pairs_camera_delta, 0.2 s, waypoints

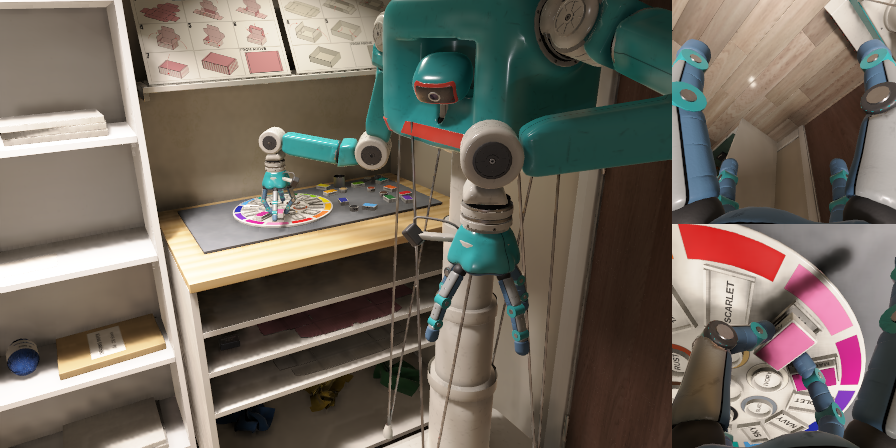R -170 -40 1563, 5 93 35, -100 3 4, 25, tips 0 -19 123, 91 0 113, 0 20 123, -90 0 113. L 183 119 665, 4 94 35, -44 -30 85, 126, tips 0 73 123, 73 0 123, 0 -73 123, -73 0 123. Base. Camera 550, -4 -94 -35

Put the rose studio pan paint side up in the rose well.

R: position x=-1 y=+3 z=+0 grip=-15 thumb thumb_x=+0 thumb_y=+2 thumb_z=-1 index index_x=+0 index_y=+0 index_z=+0 middle middle_x=+0 middle_y=-4 middle_z=-2 ring ring_x=+0 ring_y=+0 ring_z=+0 | L: position x=+0 y=+0 z=+0
